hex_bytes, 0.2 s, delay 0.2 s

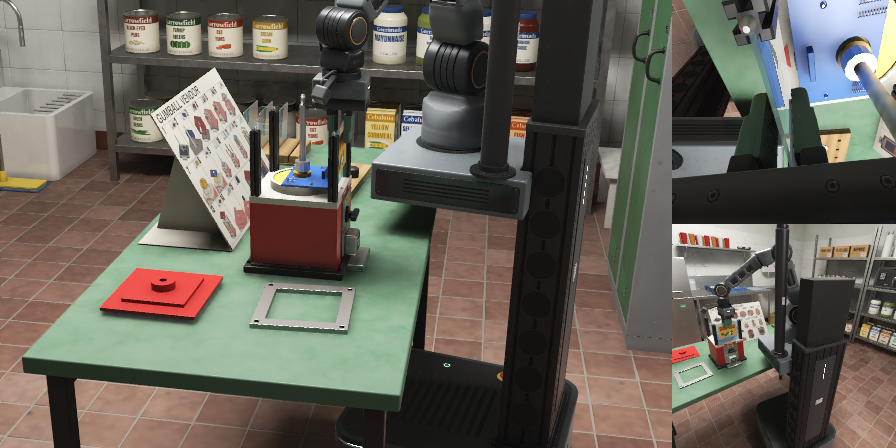R 16 466 1623, 0 100 0, -98 0 18, 15. Base. Camera 718, 1 37 93, 100 -2 0

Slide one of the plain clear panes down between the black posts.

78C83368C800800800C38800800800
